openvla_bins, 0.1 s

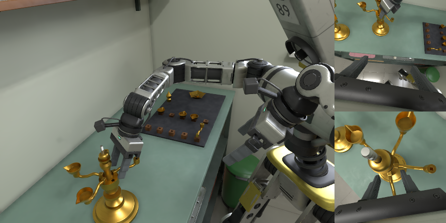R -150 172 688, -31 91 28, -55 -42 72, 51. L 161 74 523, -47 57 67, 50 -46 74, 110. Base. Camera 665, -3 -86 -52

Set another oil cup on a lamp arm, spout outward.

129 126 128 128 128 128 119 128 128 128 128 128 128 255 128 128 128
